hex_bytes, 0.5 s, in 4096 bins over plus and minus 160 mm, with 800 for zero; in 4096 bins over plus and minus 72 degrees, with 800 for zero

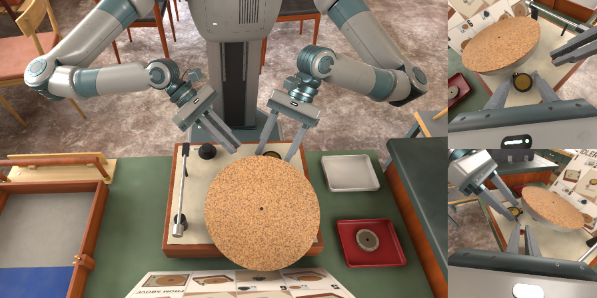R 4 607 459, 67 57 -47, -57 0 -82, 13. L 105 629 437, -38 77 -52, -81 0 59, 66. Base. Camera 1514, -3 80 60, 100 4 0

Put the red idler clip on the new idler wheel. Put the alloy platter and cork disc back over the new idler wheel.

800800800800800800FFF7C07BA6517F680E80A7B1800800800
